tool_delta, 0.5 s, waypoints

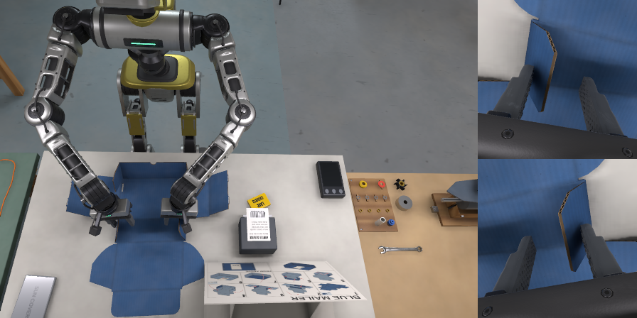R -282 1115 342, 18 98 -11, -98 17 -6, 50. L -110 1116 352, -17 98 -13, -98 -17 -5, 50. Base. Camera 1176, 8 88 47, 100 -9 0

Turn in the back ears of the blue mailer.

R500518498488500499500 L501484497512500501500
